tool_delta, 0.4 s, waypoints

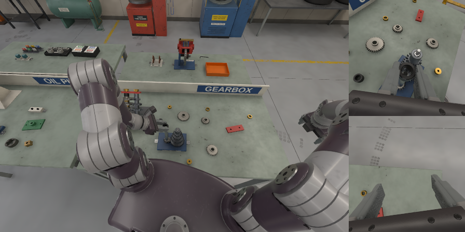R 632 570 289, 44 89 9, 20 1 -98, 94. L -52 645 358, 71 67 24, 33 -1 -94, 30. Base. Camera 1681, 0 83 55, 100 0 0

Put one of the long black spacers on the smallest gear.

R501500501500500500500 L492500507500500500470 B500501500
